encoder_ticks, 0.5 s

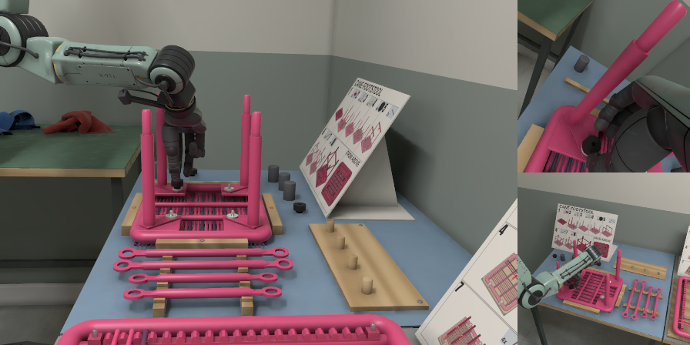R joints 5 7 83 37 -96 -98, 477 80 74, -1 0 -100, -8 100 0, 33, tips 20 30 149, 31 83 150, 8 82 150, -13 49 80. Torso joints 826. Base. Camera 834 -946 372, -16 95 -27, 98 18 3
2109,2130,2987,2463,956,937,33,20,30,149,31,83,150,8,82,150,-13,49,80,826,0,0,2048

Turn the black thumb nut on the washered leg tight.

2110,2128,2984,2460,954,921,32,20,31,149,31,82,150,8,81,150,-13,49,80,826,0,0,2048
